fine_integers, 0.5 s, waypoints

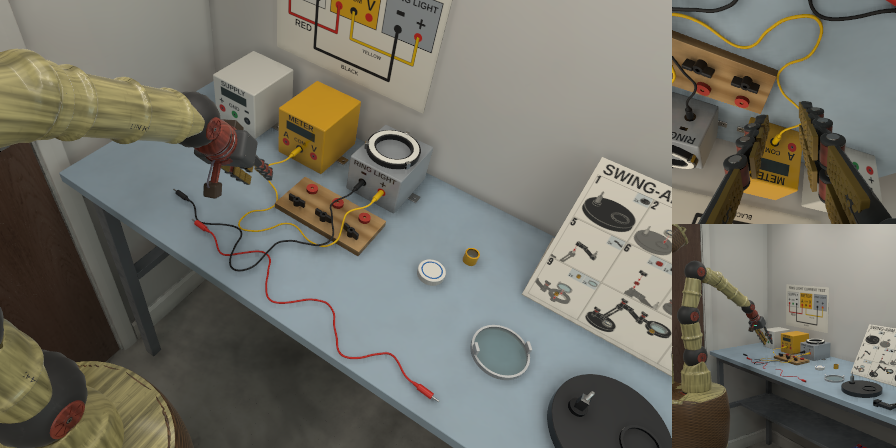R 569 33 123, 57 3 -82, -31 94 -18, 32. Base. Camera -47 -455 843, 61 29 -74, 52 -85 9
56867,3340,12269,-4652,24900,-1022,3205,0,0,0

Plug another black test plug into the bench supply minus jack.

50814,12644,10365,-12200,22094,-2626,3205,11,-1,2
